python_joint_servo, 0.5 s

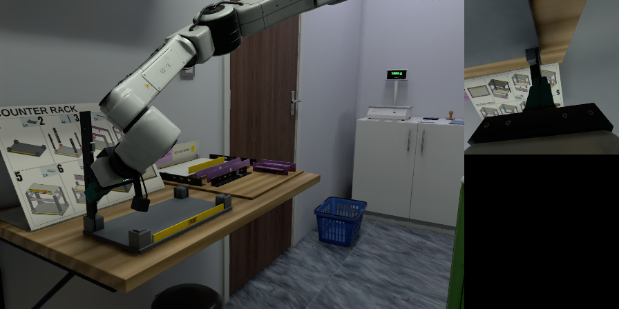R joints -64 68 -110 43 -144 80 -61, 530 596 96, 78 15 -61, -19 98 0, 2. Torso joints 589. Base. Camera -191 927 318, 69 -70 -18, -71 -70 0
arm.servo_j([-1.109, 1.190, -1.925, 0.751, -2.513, 1.393, -1.057])
arm.gripper.move(0.002)
torso.move(0.589)
base.move(0.000, 0.000, 0.000)

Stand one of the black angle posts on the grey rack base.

arm.servo_j([-1.143, 1.173, -1.949, 0.686, -2.491, 1.354, -1.052])
arm.gripper.move(0.000)
